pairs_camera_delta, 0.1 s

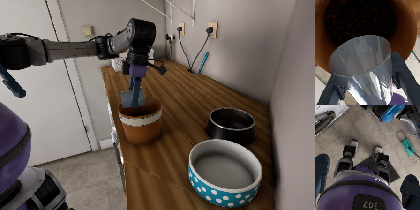R -313 -3 314, 6 89 46, -51 43 -75, 100. L -84 -20 589, -17 90 39, 26 43 -86, 56. Camera 398, -6 -89 -46

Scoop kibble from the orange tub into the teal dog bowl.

R: position x=+0 y=+0 z=+0 | L: position x=+0 y=+15 z=+8 rotation rx=-3.3 ry=-5.5 rz=+11.3 grip=-6
